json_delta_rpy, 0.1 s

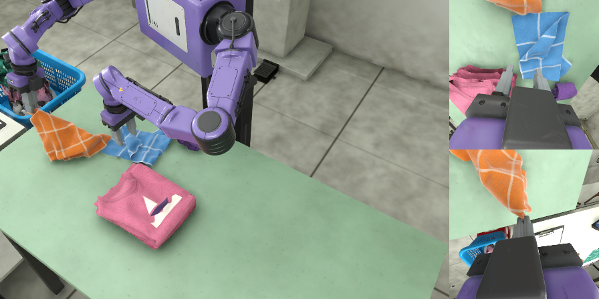R 544 -164 955, 25 7 -97, 92 30 26, 2. L 377 82 902, 0 0 -100, -98 -18 0, 45. Base. Camera 720 919 1835, -43 -48 -76, -74 67 0

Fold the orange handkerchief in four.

{"right": {"position": {"x": 0.4, "y": -7.8, "z": -7.2}, "rotation": {"roll": 0.4, "pitch": 0.0, "yaw": -0.7}, "grip": 0.00}}
